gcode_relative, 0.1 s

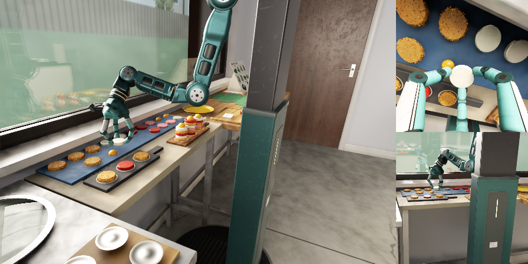R 380 220 60, 0 -1 -100, -12 -99 1, 47, tips 0 -32 152, 28 16 152, -28 16 152. Base. Camera -292 851 426, 43 -83 -35, -88 -47 4

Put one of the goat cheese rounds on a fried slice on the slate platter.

G91 G1 X-4.6 Y22.6 Z1.8 A0.0 B0.0 C0.0 S32.5
